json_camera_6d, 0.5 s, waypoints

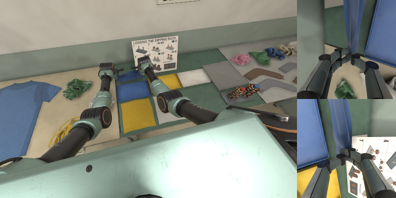R -72 -243 854, -19 -5 98, -16 -98 -9, 0, tips 0 2 140, 12 -8 139, -12 5 146. L -264 -203 829, -7 -8 99, 23 97 10, 0, tips 0 8 144, 12 -1 146, -12 0 145. Base. Camera 769, 0 -48 -88
{"right": {"position": [-0.072, -0.243, 0.854], "rotation": [-0.968, 0.175, -0.179, -0.162, -0.983, -0.085], "gripper": 0.000, "thumb": [0.000, 0.002, 0.140], "index": [0.012, -0.008, 0.139], "middle": [-0.012, 0.005, 0.146]}, "left": {"position": [-0.264, -0.203, 0.829], "rotation": [0.970, -0.235, 0.053, 0.230, 0.968, 0.100], "gripper": 0.000, "thumb": [0.000, 0.008, 0.144], "index": [0.012, -0.001, 0.146], "middle": [-0.012, 0.000, 0.145]}, "base": [0.000, 0.000, 0.000]}

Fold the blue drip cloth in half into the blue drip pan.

{"right": {"position": [-0.070, -0.219, 0.869], "rotation": [-0.969, 0.175, -0.175, -0.165, -0.984, -0.067], "gripper": 0.000, "thumb": [0.000, 0.021, 0.126], "index": [0.012, -0.015, 0.134], "middle": [-0.012, -0.019, 0.132]}, "left": {"position": [-0.262, -0.179, 0.844], "rotation": [0.970, -0.238, 0.052, 0.234, 0.969, 0.078], "gripper": 0.000, "thumb": [0.000, -0.023, 0.123], "index": [0.012, 0.023, 0.131], "middle": [-0.012, 0.022, 0.131]}, "base": [0.000, 0.000, 0.000]}
